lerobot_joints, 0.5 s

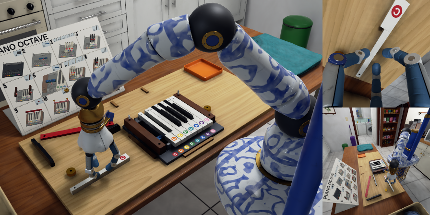R joints -58 38 -12 91 9 52 -139, 392 389 59, 0 0 -100, -100 -2 0, 28, tips 0 -22 146, 19 11 147, -19 11 147. Torso joints 477. Base. Camera -248 689 765, 62 -51 -59, -64 -76 -2
{"j1.pos": -58.1, "j2.pos": 38.2, "j3.pos": -12.1, "j4.pos": 90.6, "j5.pos": 9.4, "j6.pos": 52.1, "j7.pos": -138.6, "grip.pos": 20, "thumb_x.pos": 0.0, "thumb_y.pos": -22.3, "thumb_z.pos": 146.4, "index_x.pos": 18.9, "index_y.pos": 10.6, "index_z.pos": 146.6, "middle_x.pos": -19.2, "middle_y.pos": 11.2, "middle_z.pos": 146.9, "t1.pos": 477.4, "forward.pos": 0.0, "left.pos": 0.0, "turn_left.pos": 0.0}

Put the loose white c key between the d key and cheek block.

{"j1.pos": -57.6, "j2.pos": 39.9, "j3.pos": -11.5, "j4.pos": 91.2, "j5.pos": 9.6, "j6.pos": 49.8, "j7.pos": -138.6, "grip.pos": 20, "thumb_x.pos": 0.0, "thumb_y.pos": -22.3, "thumb_z.pos": 146.3, "index_x.pos": 18.2, "index_y.pos": 11.0, "index_z.pos": 147.0, "middle_x.pos": -19.2, "middle_y.pos": 11.3, "middle_z.pos": 146.9, "t1.pos": 477.4, "forward.pos": 0.0, "left.pos": -0.2, "turn_left.pos": 0.0}
